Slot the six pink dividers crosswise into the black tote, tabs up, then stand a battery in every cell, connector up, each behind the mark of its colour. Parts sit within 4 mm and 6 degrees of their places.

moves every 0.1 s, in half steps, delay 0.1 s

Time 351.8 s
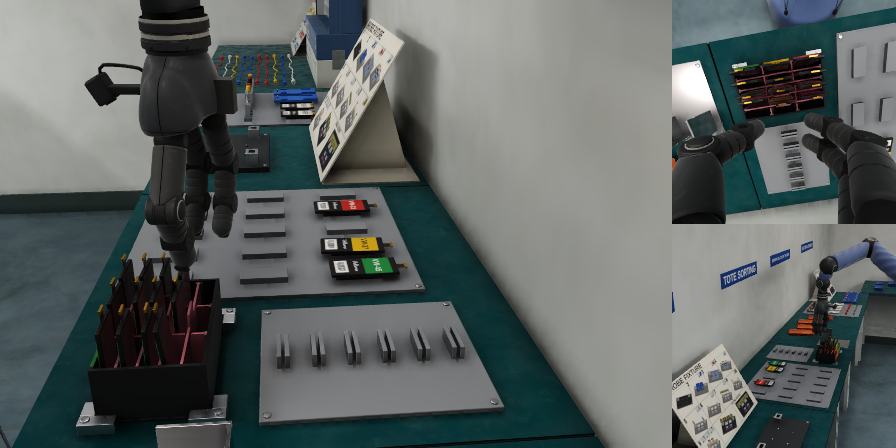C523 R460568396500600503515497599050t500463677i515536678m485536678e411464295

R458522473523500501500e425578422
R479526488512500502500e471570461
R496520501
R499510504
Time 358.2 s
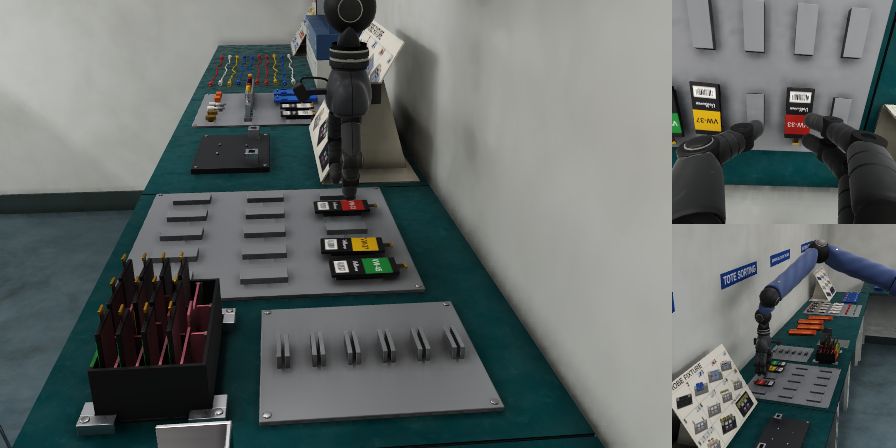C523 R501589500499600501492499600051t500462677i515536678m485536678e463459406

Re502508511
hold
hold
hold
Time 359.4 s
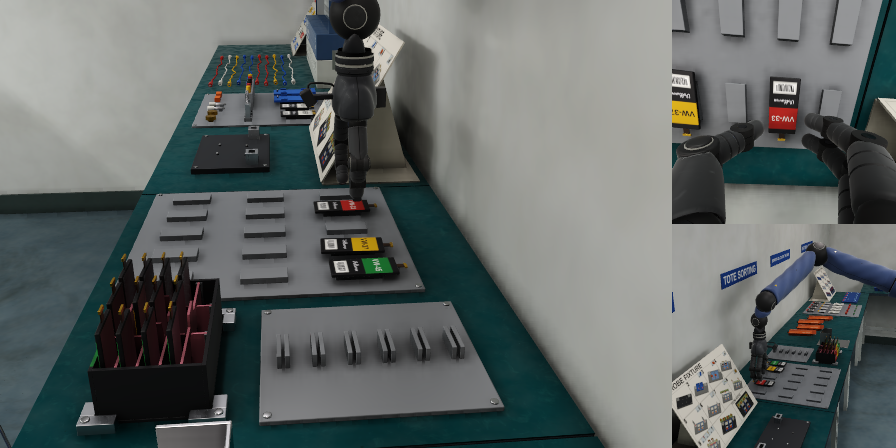C523 R503593505500600502491498600051t500462677i515536678m485536678e464461411

R499538502
R497524501
R496510501
R497500501
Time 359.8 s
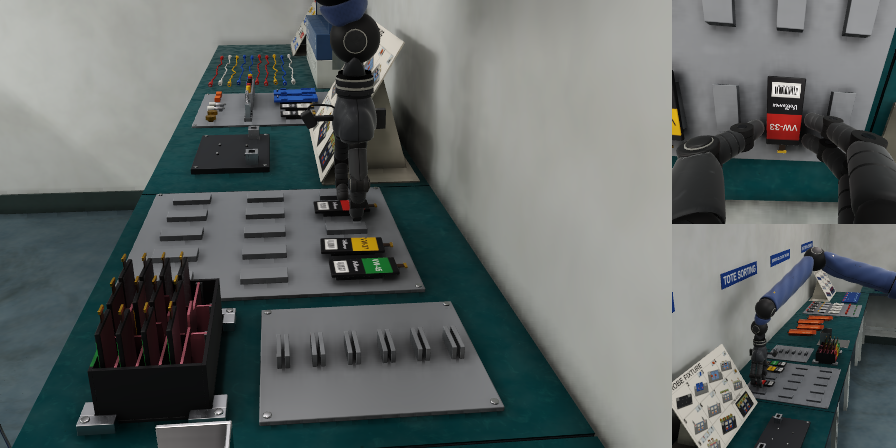C523 R504601505500600502492498600051t500462677i515536678m485536678e466467411

hold
Rt500504500i500496500m500496500
Rt500507500i500494500m500494500
Rt500503500i500498500m500497500
Rt500506498i500496499m500495499
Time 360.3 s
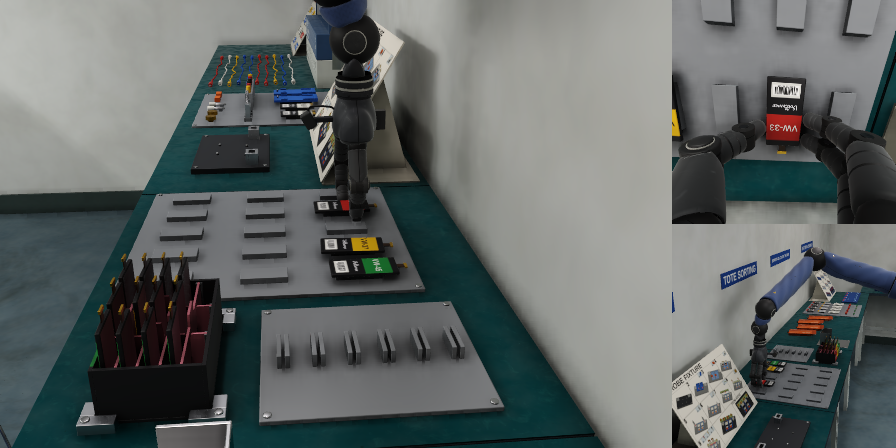C523 R504601505500600502492498600044t500466677i515532678m485532678e466467411

Rt500510497i500493498m500493498
hold
R498490499i500492499m500492498
R501460492e494478494
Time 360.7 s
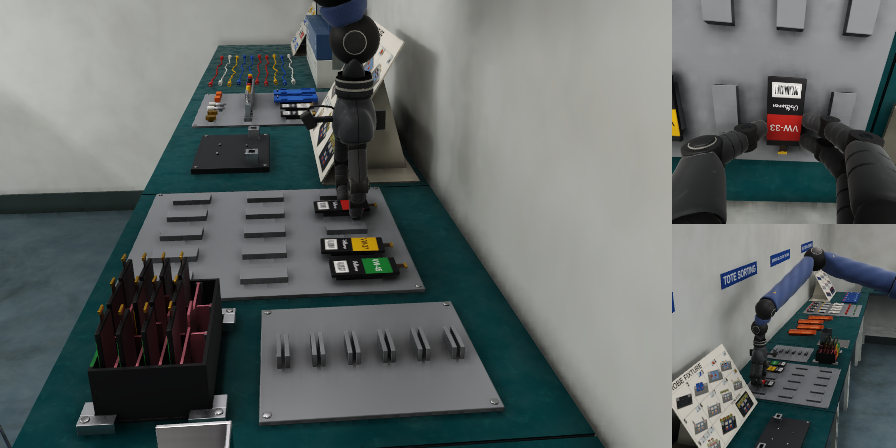C523 R504601505500600502492498600041t500468676i515532677m485532678e465467411

R503430480i500493499e488460479
R510438446e490464450
R520468412e495482427
R529490391e497494416
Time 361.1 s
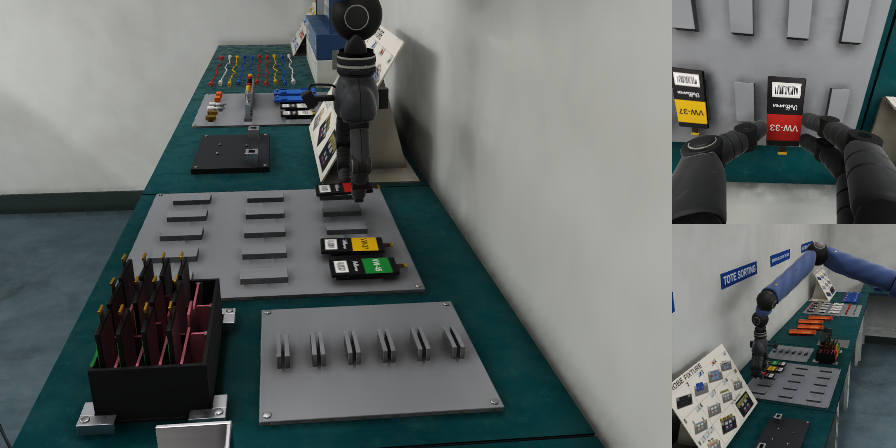C523 R505591500501600502492498600041t500467676i515531678m485531678e463460405

R530498388e497500416
R527500391e499520409
R525498390e501532405
R527500391e494524411
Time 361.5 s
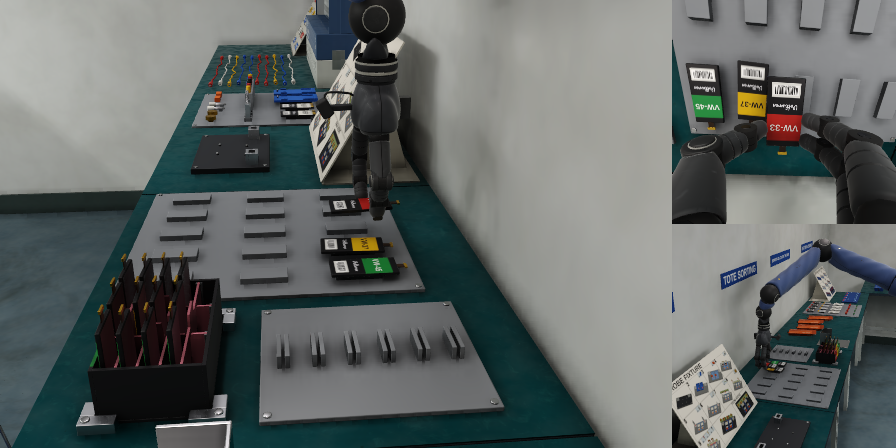C523 R511590476500600502491498600041t500467676i515531678m485531678e462460385

R527498391e488512422
R527498391e489524420
R527498391e489536414
R527500389
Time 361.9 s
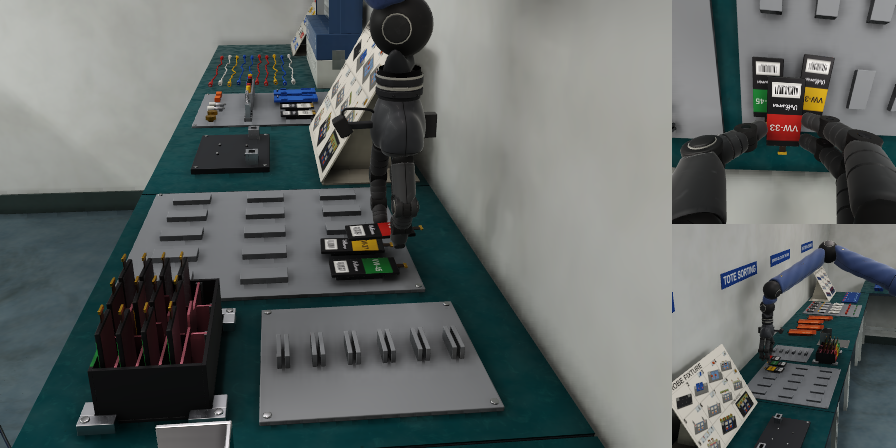C523 R517590450500600502491498600041t500467676i515531678m485531678e458465361

R527500391
R527498391
R526498393498498499500e479508444
R527500391e478504448
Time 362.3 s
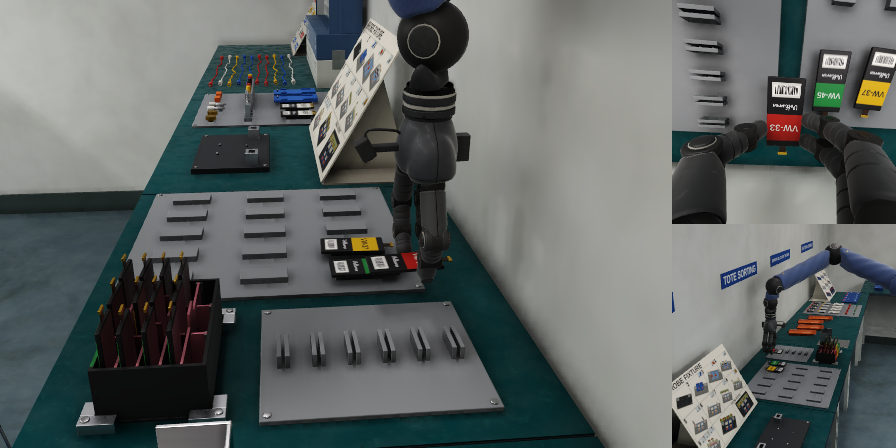C523 R523591429500600503491497600041t500467676i515531678m485531678e455468349

R525502395
R519524413e490542454
R512544441e500556468
R506538470e506540489
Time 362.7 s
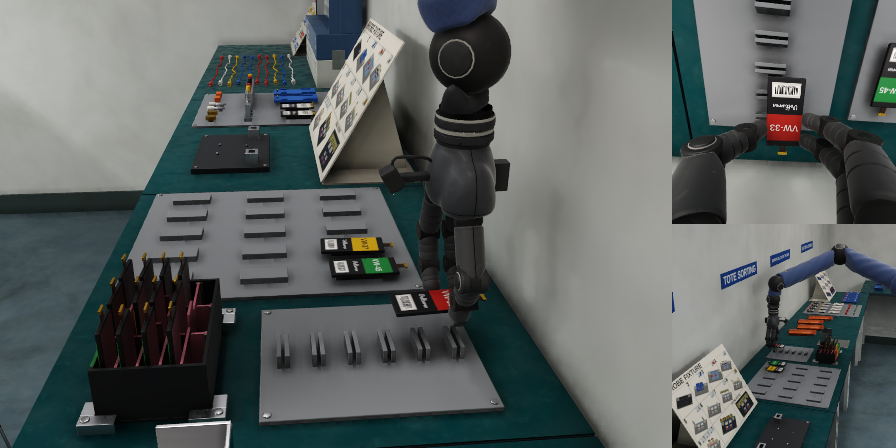C523 R528595406500600503490497600041t500467676i515531678m485531678e450474335

R503514492t500507499i500494499m500495499e506516502
Rt500502500i500498500m500498500e505508504
Rt500499500i500501500m500501500
R497498501t500498500i500502500m500502500
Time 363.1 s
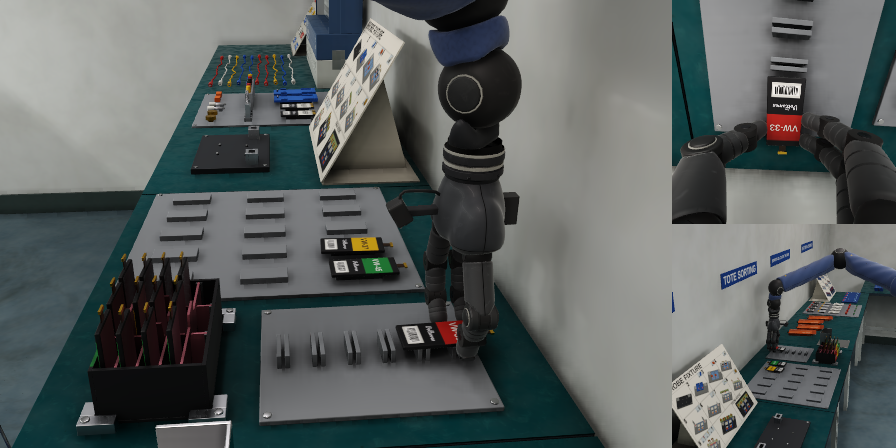C523 R529599403500600502491498600043t500467677i515532678m485532678e450475335

R497500501t500497500i500503500m500503500
hold
Ri500502500
Ri500502500m500501500
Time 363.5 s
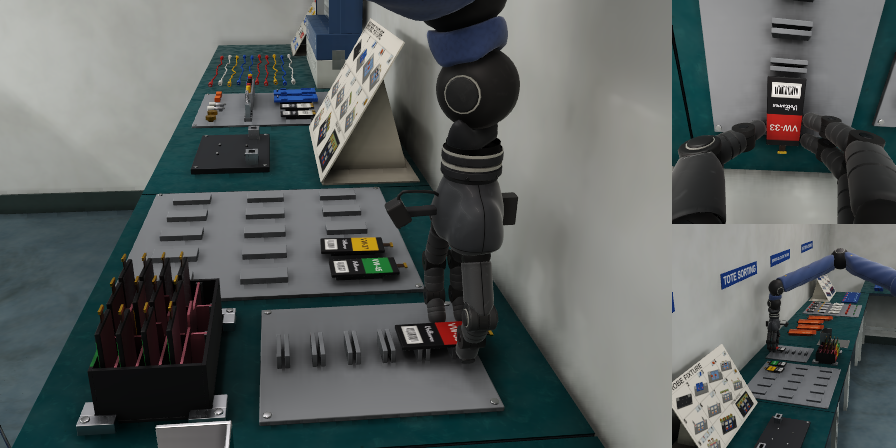C523 R529599403500600502491498600048t500464677i515534678m485534678e450475335

R499496502500502500500m500501500
R510498501500514500500t500499500m500501500
R523500501500526500500
R527502501500530500500
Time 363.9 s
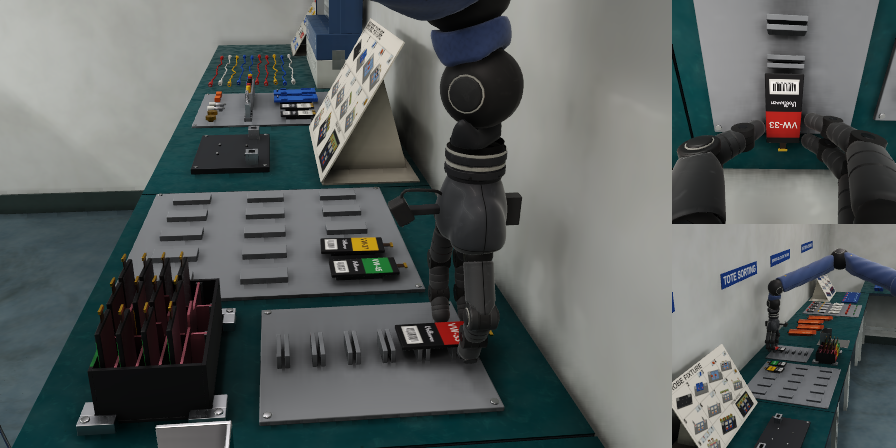C523 R531599403500600502497498600050t500463677i515536678m485535678e451476335

R525500500500528500500
R515498499500518500500
hold
hold
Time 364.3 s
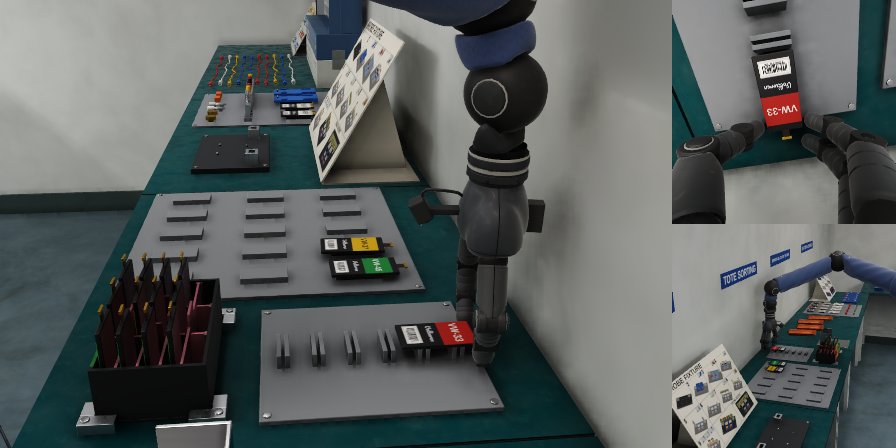C523 R535600403500600502514498599050t500463677i515536678m485535678e453478338

hold
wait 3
R499496502
Rt500504500i500495500m500496500
Rt500505500m500495500
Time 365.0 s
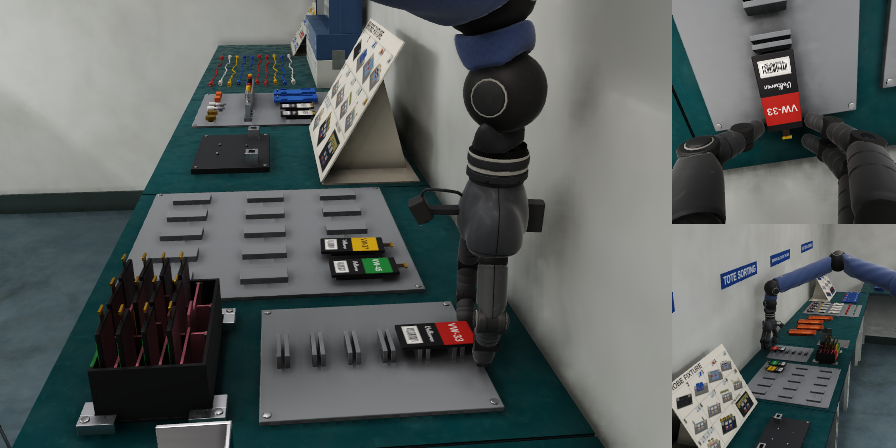C523 R535600403500600502514498599050t500463677i515536678m485535678e453478338

R497498501t500505500i500495500
Rt500505500i500496500m500496500
Rt500502499m500499499
Rt500504499i500495499m500498500
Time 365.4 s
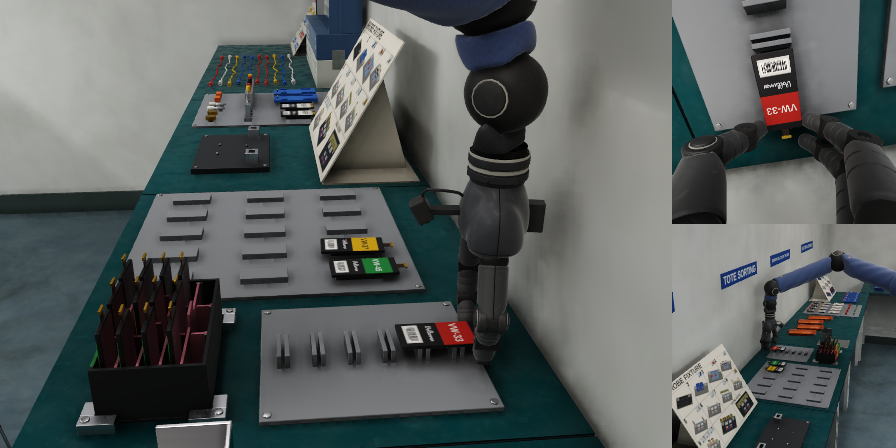C523 R536600403500600502514498599041t500467677i515532678m485531678e453479338

R495492502
R491476501t500505499i500494499m500497500
R483454501t500505499
R465436499t500505499e481470481
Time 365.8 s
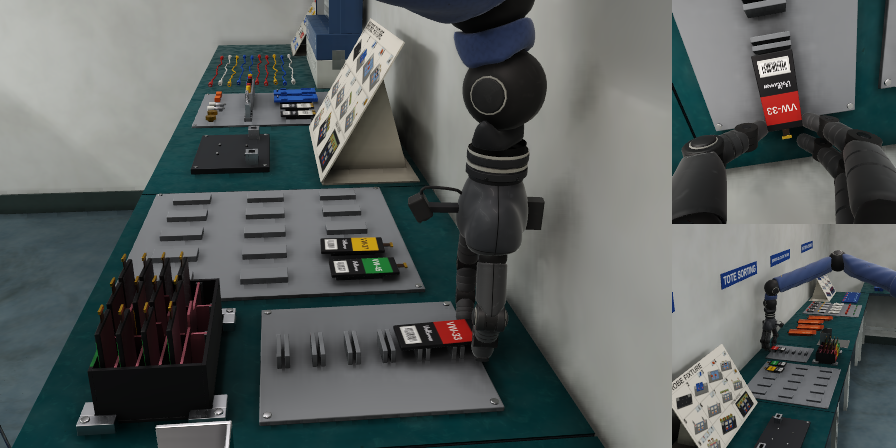C523 R535598403500600502513498599039t500468676i515531678m485528678e452478338

R444428496t500505499i500493498m500498499e472464469
R432434494
R426446494
R430466493
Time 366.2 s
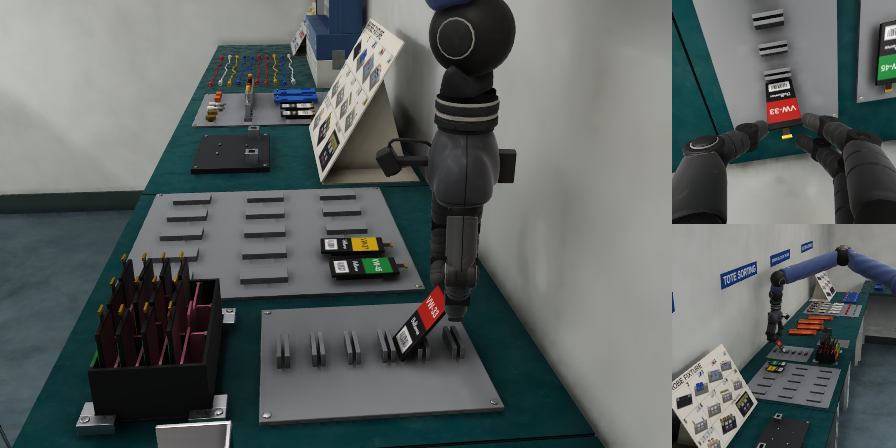C523 R523584402501600502513498599037t500469676i515531678m485526677e444470327

R440478496
R448482497
R452474498e482492479
R453446503499502502500e480478485
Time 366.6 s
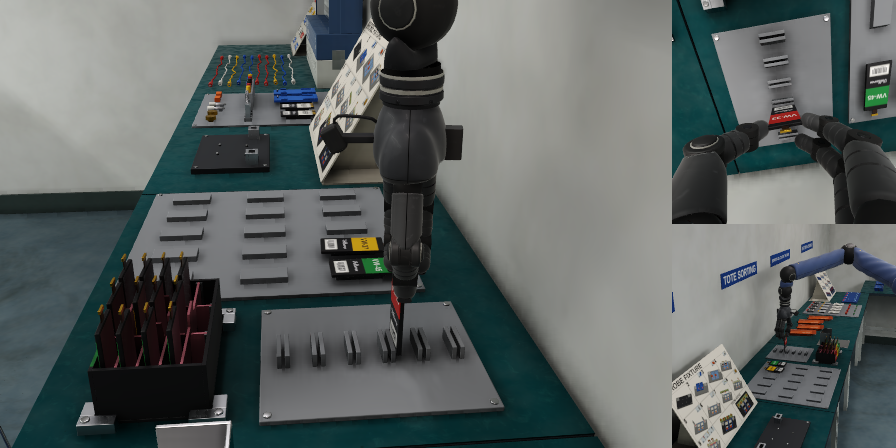C523 R511579401501600502513498599036t500469676i515531678m485526677e438469320

R449422508e475466485
R427430515499504502500e468454483
R402456520499504502500e465462478
R389472523499504502500e469482473
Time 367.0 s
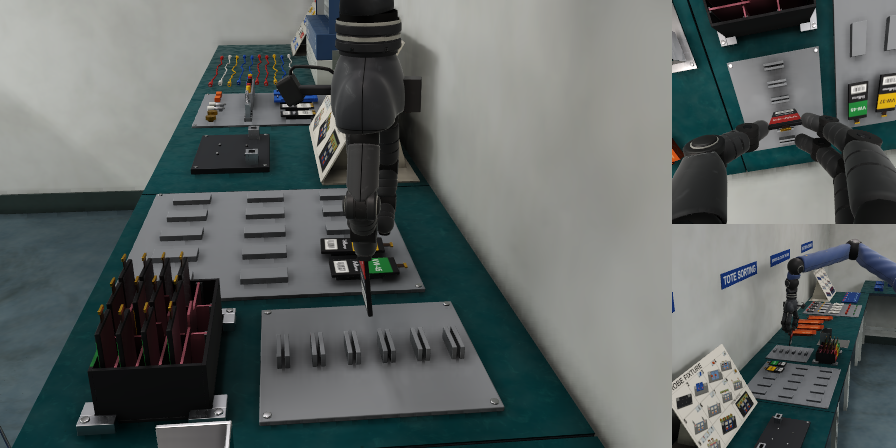C523 R501568402501600502515498599036t500469676i515531678m485526677e433462317

R387478523501504503500e470492471
R387484523e467476478
R387490523e471474486
R397492522e480490485
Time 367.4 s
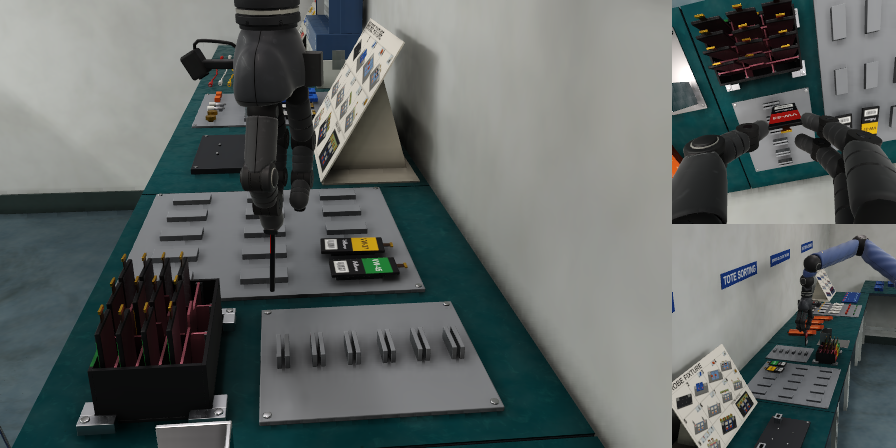C523 R477563407501600502518498598036t500470676i515531678m485526677e426457312

R416496518e487502487
R450498510
hold
R495498502
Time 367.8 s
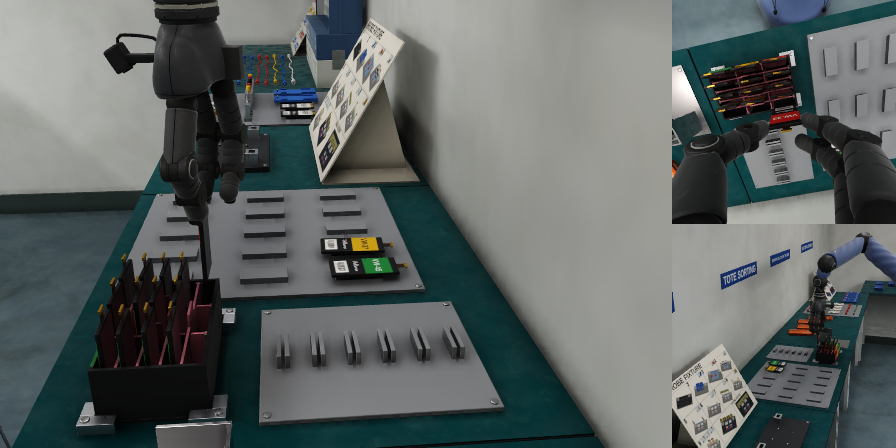C523 R460563410501600502518498598035t500470676i515530678m485526677e422455310

hold
hold
hold
hold
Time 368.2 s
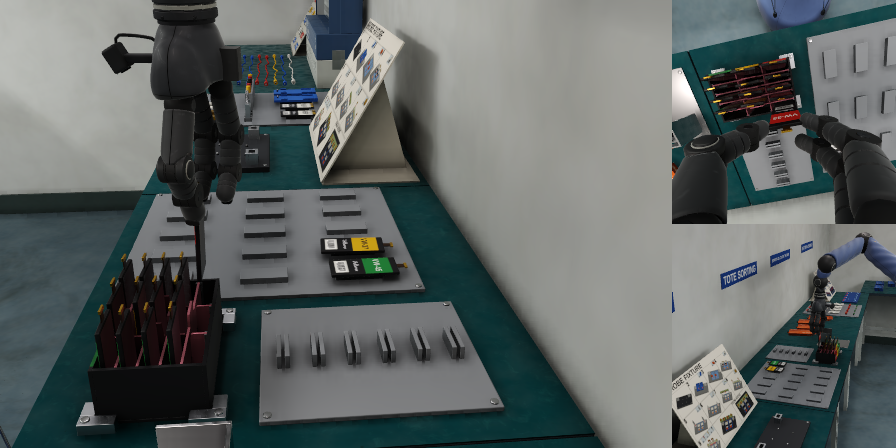C523 R460563410500600502518498598035t500470676i515530678m485526677e422455310

hold
R496536501499502496500
R491574501499504489500
R492582499e515542493
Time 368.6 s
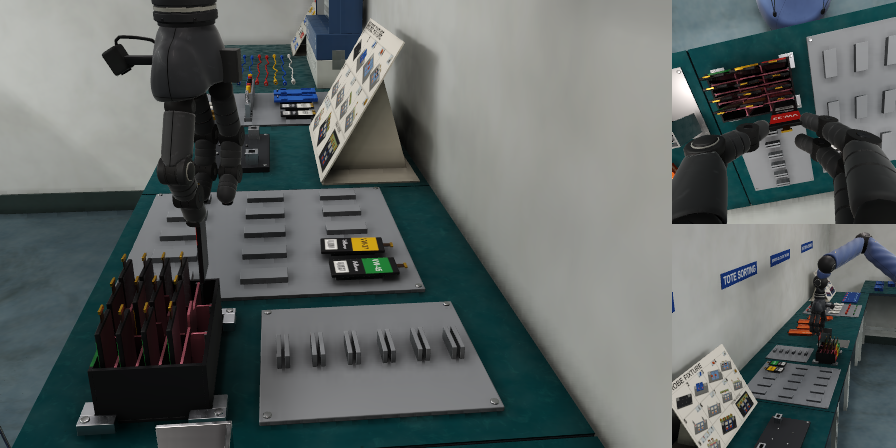C523 R460568410502600502519498598035t500470676i515530678m485526677e424459310

R494564500e512530496
R495538502
R497518501
R497508501
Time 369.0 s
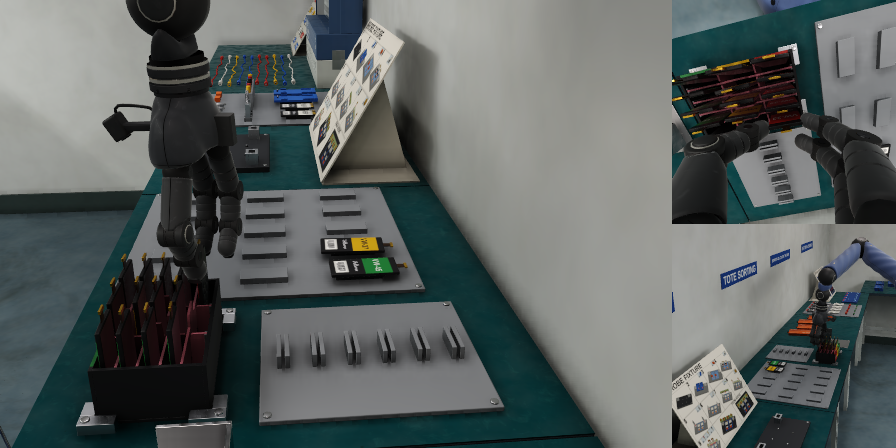C523 R459580410504600502519498598036t500470676i515531678m485526677e427462310

R497508501
R497508501501500498500
R497506501
R497502501
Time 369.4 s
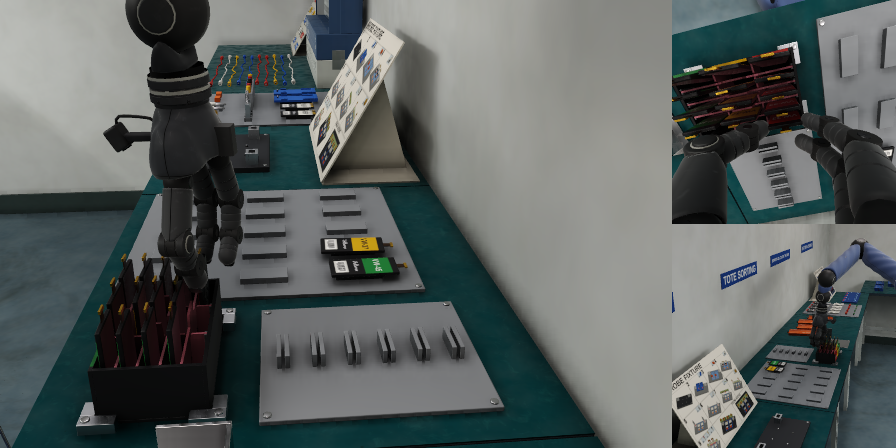C523 R459583410505600502519497598037t500469676i515531678m485526677e427464310

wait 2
Rt500503499i500496499
R497498501t500501500i500499500
Rt500498500i500501500m500502500
Rt500497500i500503500m500503500
Rt500496500i500504500m500505500
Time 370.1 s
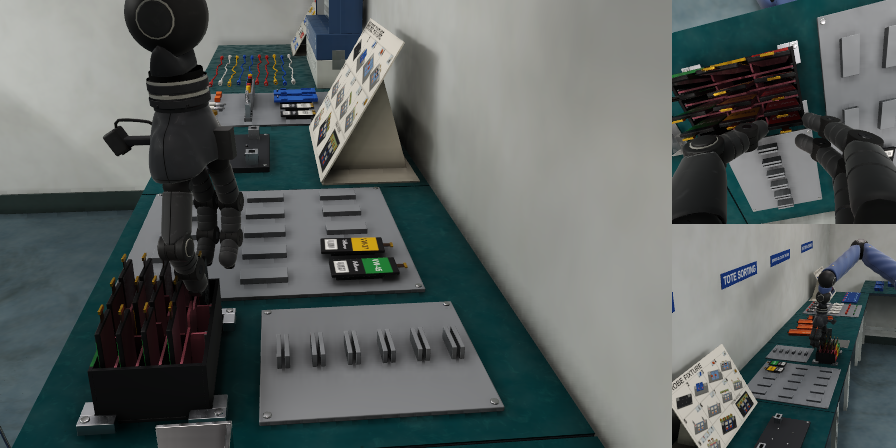C523 R459583410505600502519497598040t500467676i515533678m485527677e427464310

hold
Rt500498500i500501500m500505501
Rm500504501
R497494501t500499500i500499500
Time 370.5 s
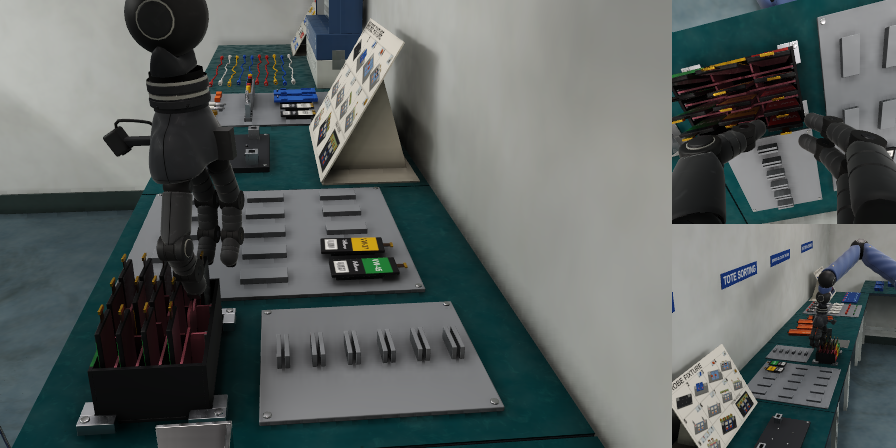C523 R459583410505600502519497598047t500464677i515536678m485533677e427464310

R497490501m500502501
R497480501
R497468501
R497456503e487482495
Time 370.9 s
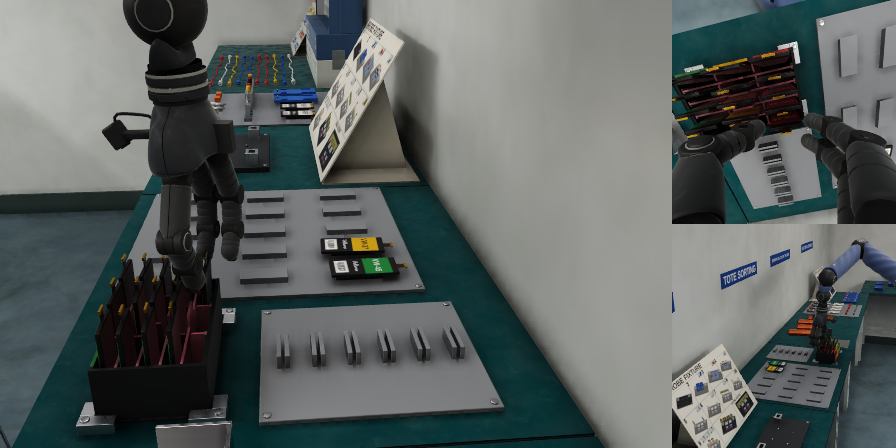C523 R459580410505600502519497598048t500464677i515535678m485535678e427463309

R499448504
R504450520499498502500t500499500i500501500m500501500
R509462547498496506500
R515472567499494508500
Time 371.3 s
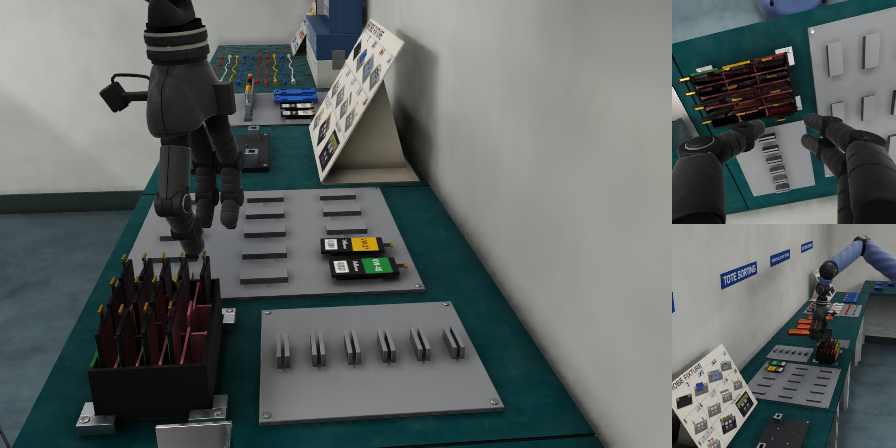C523 R460571413505600502518497598049t500463677i515535678m485535678e425458310

R516480571499494508500e538472563
R510486552501496504500e525480544
R502492524
hold
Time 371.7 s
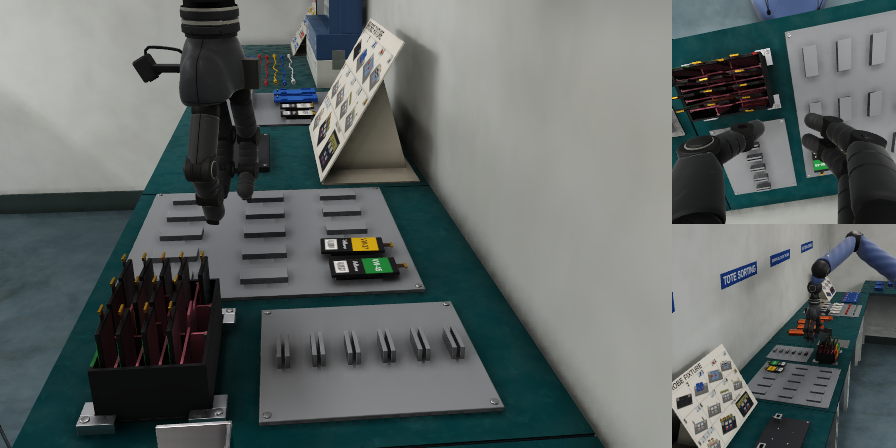C523 R463568425500600501515499599050t500463677i515536678m485535678e433452323

hold
R497498501500498500500
hold
hold
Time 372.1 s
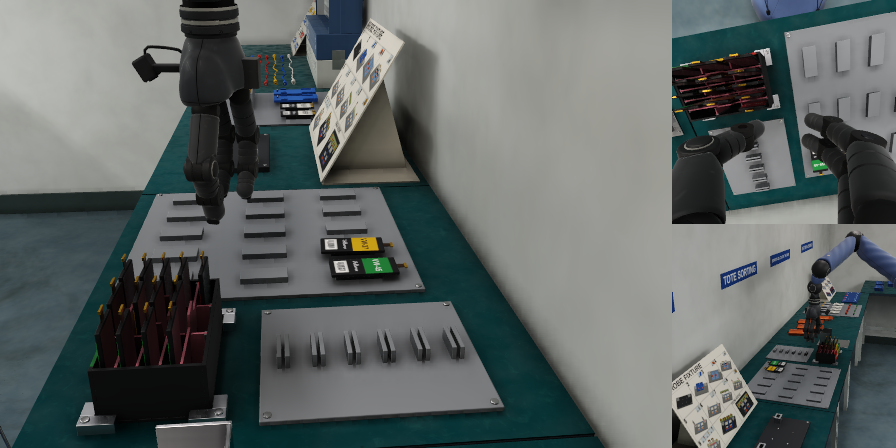C523 R463568425500600502514498599050t500463677i515536678m485535678e433452323

hold
hold
hold
R524506527500498500500
R553518554500494500500
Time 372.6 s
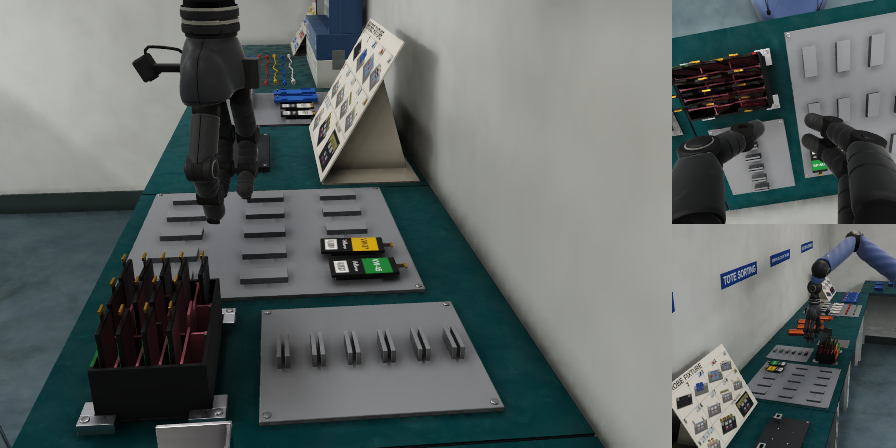C523 R463568425500600502514498599050t500463677i515536678m485535678e435452326

R569530570498492499500e552504577
R570534573501490498500e551508581
R568536572501490498500e549514578
R568536567501492498500e548520577
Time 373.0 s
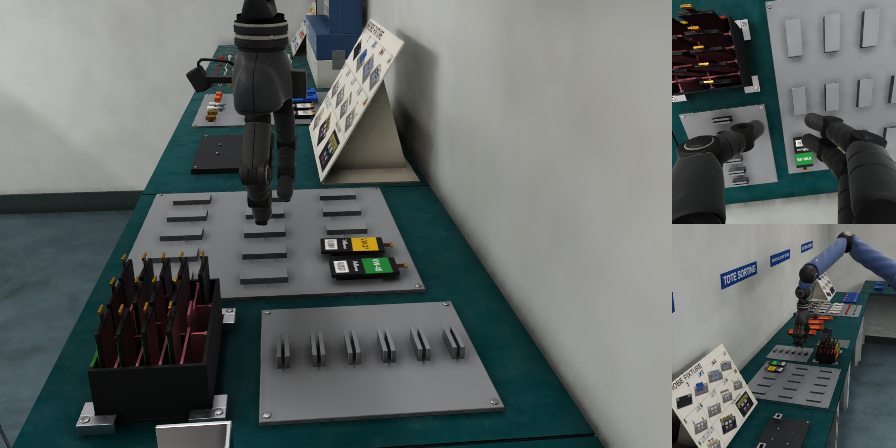C523 R479575439499600502508499600050t500463677i515536678m485535678e446452344

R567538569501492496500e545524579
R569538570501490496500e542526580
R569540570501490496500e541528584
R569540570501492498500e537530582
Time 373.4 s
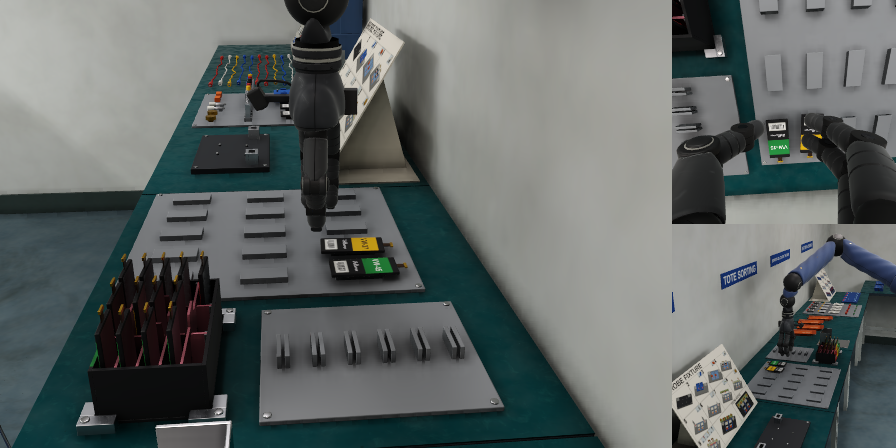C523 R494583454499600501501499600050t500463677i515536678m485535678e456457362

R561534563501492498500
R550528553501492496500
R530514531
hold
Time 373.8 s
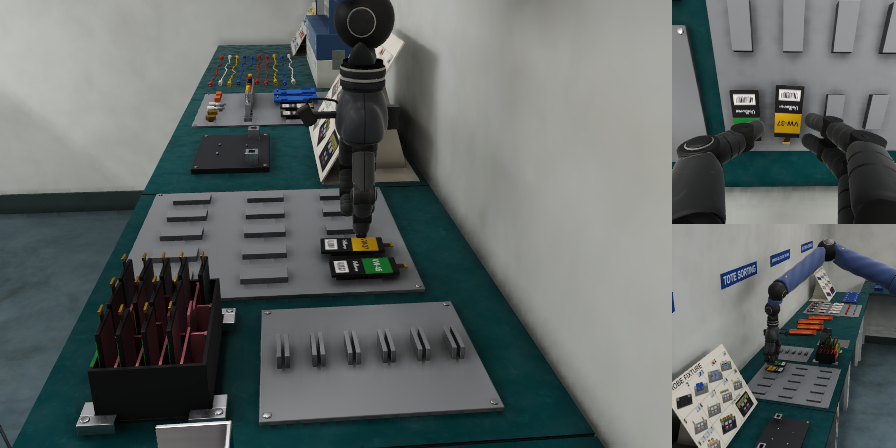C523 R506591466499600501496499600050t500463677i515536678m485535678e461461375

hold
hold
hold
hold
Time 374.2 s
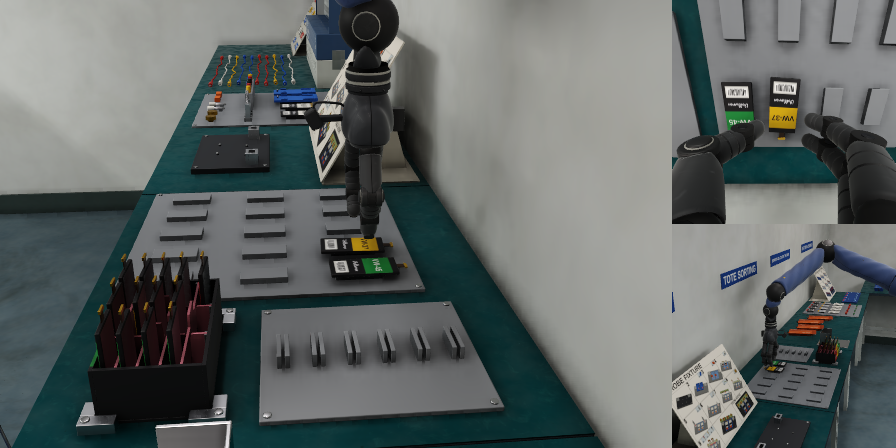C523 R507591466500600502496498600050t500463677i515536678m485535678e461461374

hold
hold
R497516501
R499534502500502500500
R500544500e511528510
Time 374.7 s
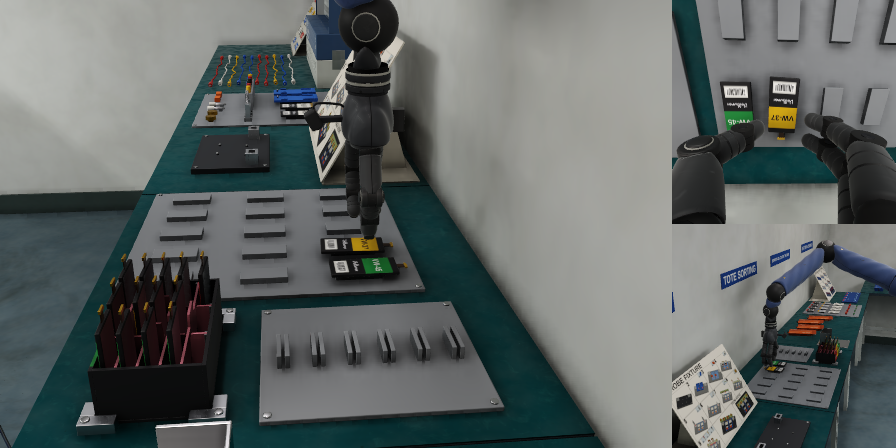C523 R507592466500600502496498600050t500463677i515536678m485535678e461462375

R500538500
R497522501
R497510501
hold
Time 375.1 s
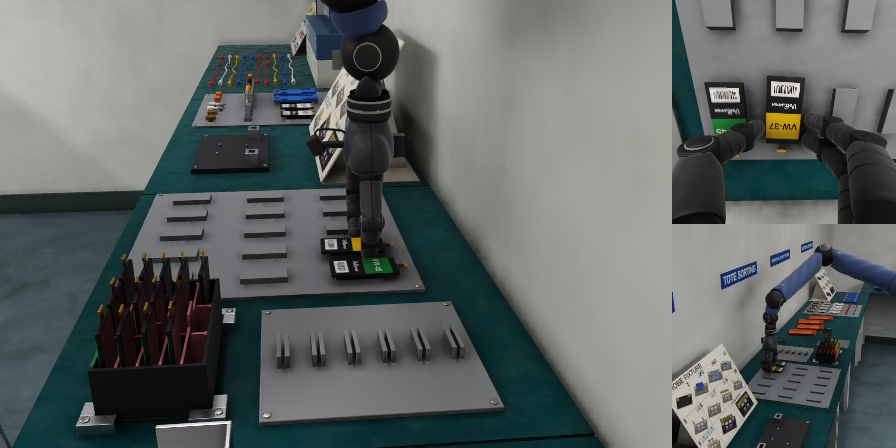C523 R507600466500600502497498600050t500463677i515536678m485535678e463466376

hold
Rt500504500i500495500m500495500
Rt500510500i500494500
Rt500505500m500494500
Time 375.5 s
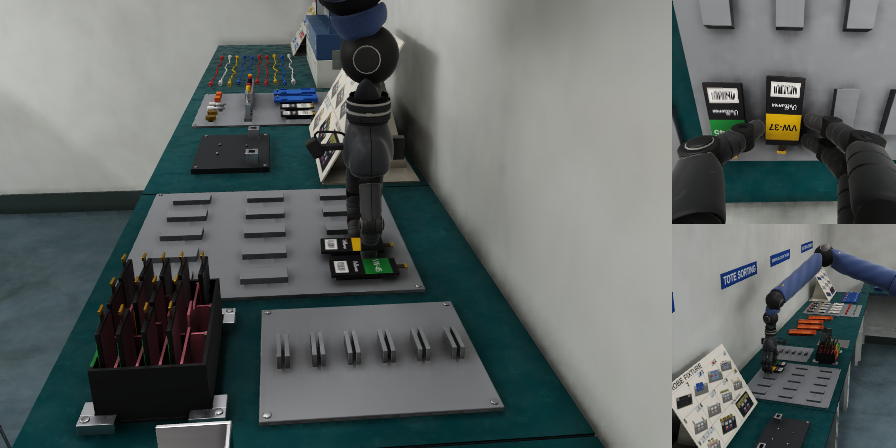C523 R507601466500600502497498600046t500465676i515534678m485533678e463467376

Rt500499500i500499500m500499500
Rt500503499i500496499m500496499
Rt500508498i500494498m500493498
R498492499t500511497i500492498m500492498
R500462494
R504432482i500492498m500492498
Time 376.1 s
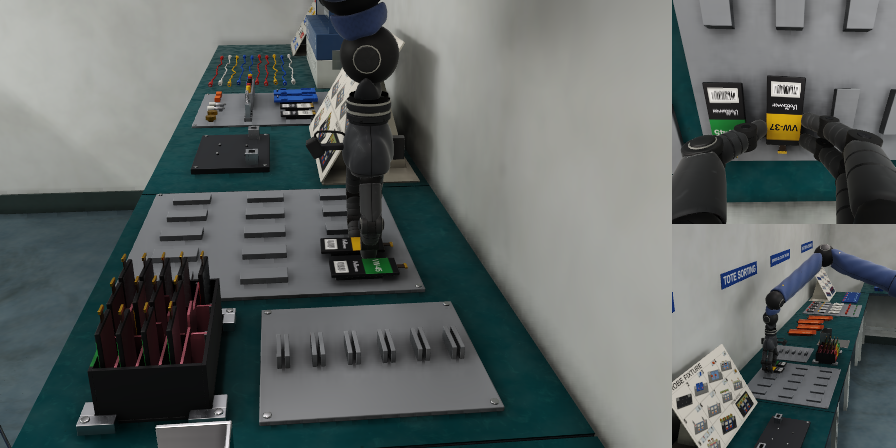C523 R507601466500600502497498600042t500467676i515531678m485531678e463467376

R516436448500498500500
R528466417e488512430
R535490398499498502500e488528422
R538500395e486522430
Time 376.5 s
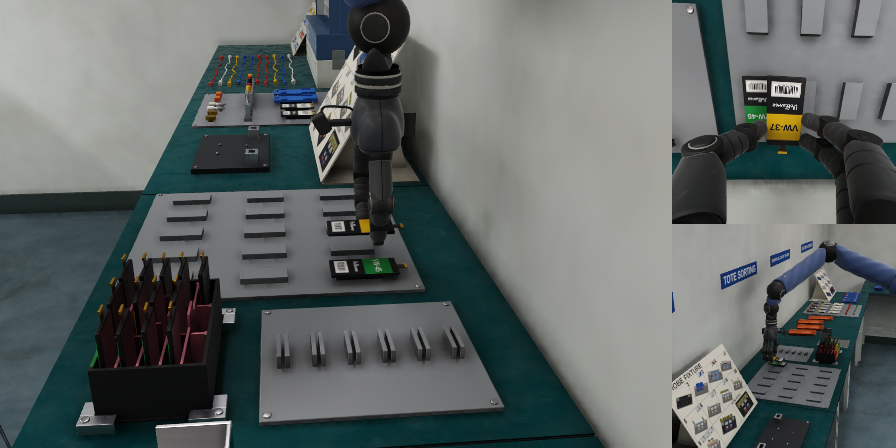C523 R510590456500600502496498600041t500467676i515531678m485531678e459463365

R537500397498496499500e483510439
R535498398e481506443
R535496398e482510447
R535498396498498499500e481510449
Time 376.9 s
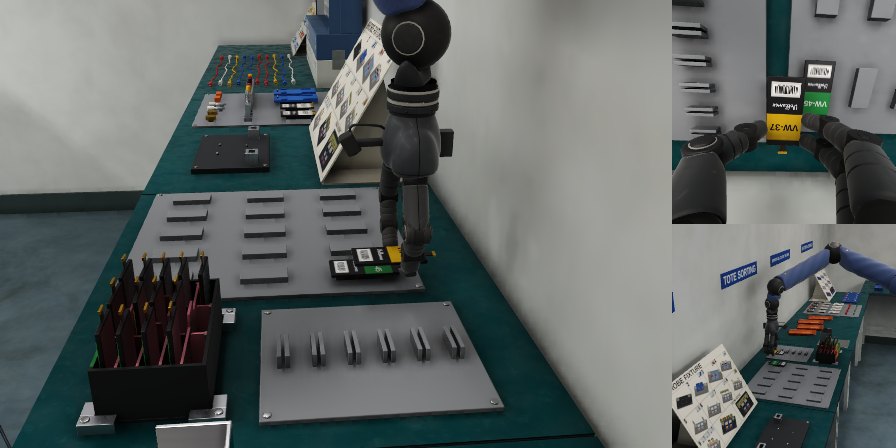C523 R519591430500600502494498600041t500467676i515531678m485531678e454466348

R535500396498496499500e483526445
R534506400e486540447
R528528419498498499500
R519542445
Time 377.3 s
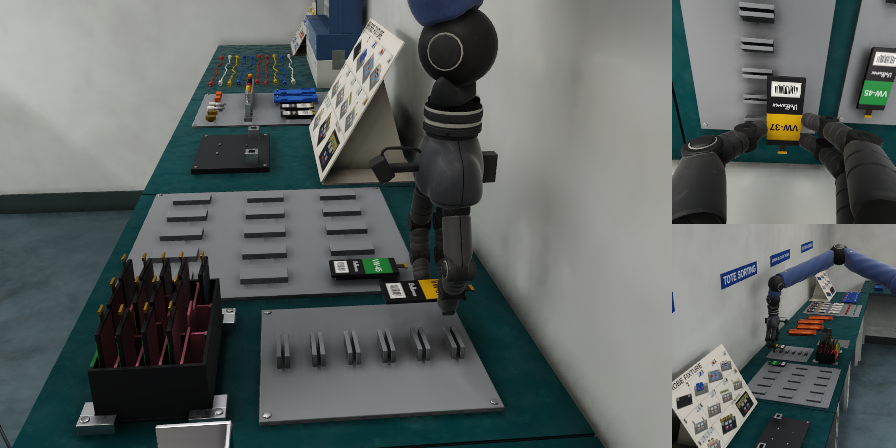C523 R526592411499600502492498600041t500467676i515531678m485531678e450470338

R508534475
R500514494t500508498i500494499m500494499
R497500503t500503500i500498500m500498500
Rt500499500i500501500m500501500
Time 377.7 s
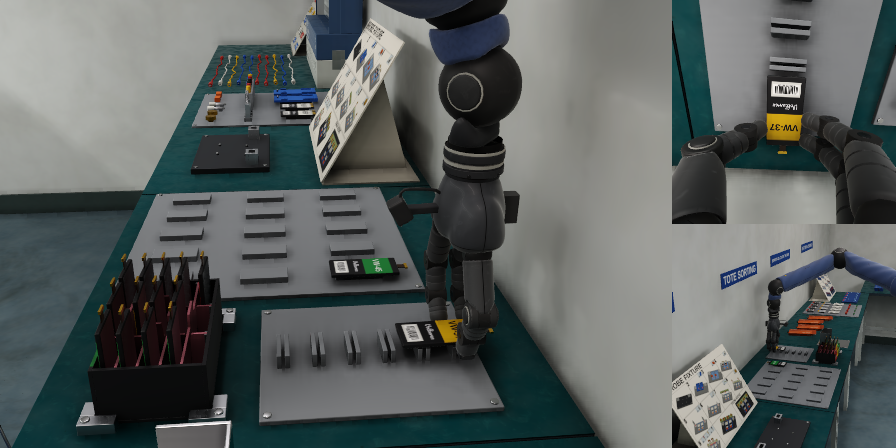C523 R529599403500600502491498600041t500467676i515531678m485531678e450475336

Rt500498500i500502500m500502500
Rt500497500i500503500m500503500
Ri500503500m500503500
hold
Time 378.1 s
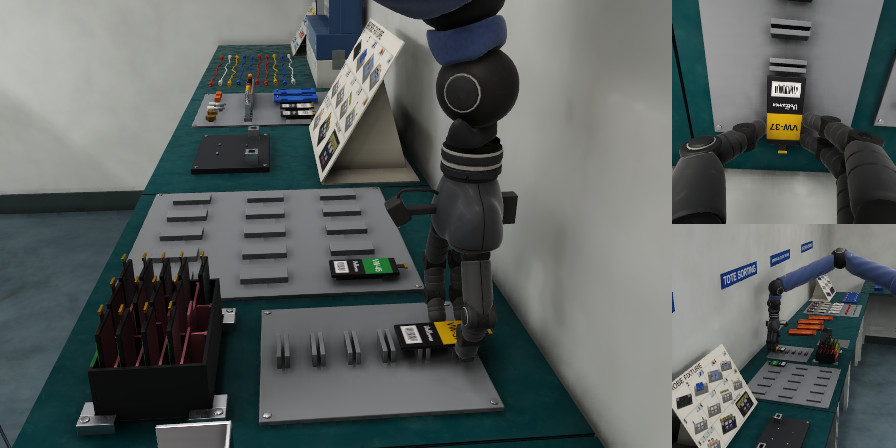C523 R529599403500600502491498600046t500465677i515533678m485534678e450475335

Rt500499500
R500496500500502500500t500499500
R510498501500512500500
R521500501500524500500
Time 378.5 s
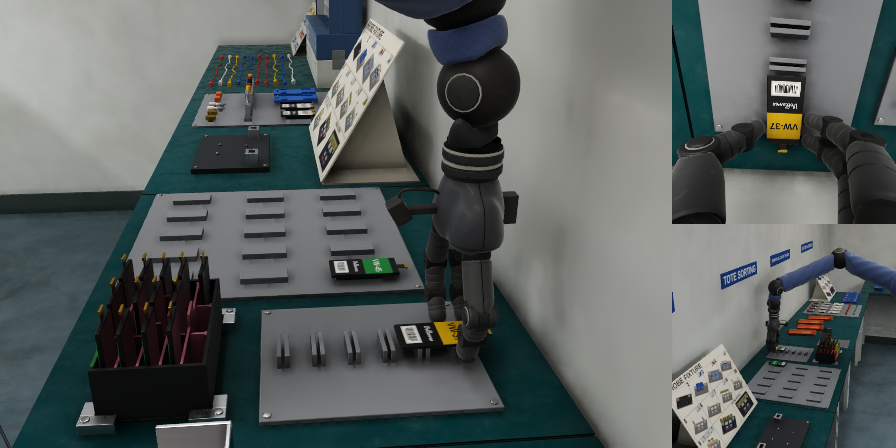C523 R529599403500600502493498600050t500463677i515535678m485536678e450475336

R527502501502530501500
R527502501502530501500
R516500501500520500500
hold
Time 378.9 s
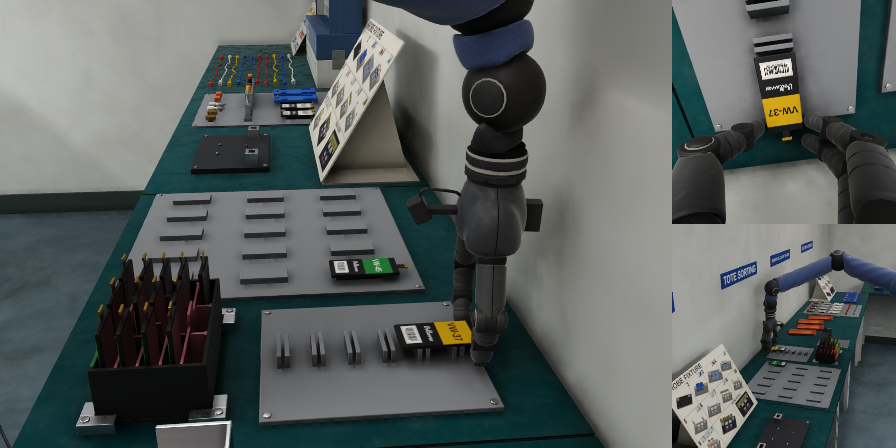C523 R535600403499600502514498599050t500463677i515536678m485536678e453478339

hold
hold
hold
hold
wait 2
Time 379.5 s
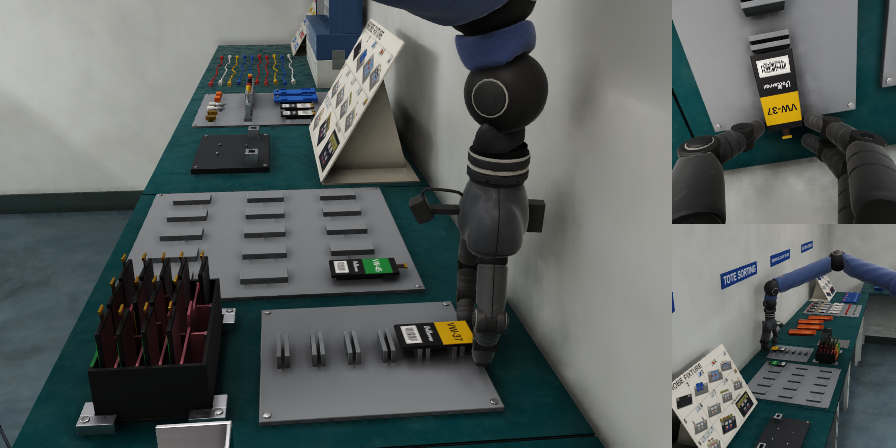C523 R535600403500600502514498599050t500463677i515536678m485536678e453478339

R497496501500498500500t500504500i500495500m500495500
Rt500505500i500494500m500494500
Rt500505500m500494500
Rt500501500i500499500m500499500
Rt500503499i500497499m500498499
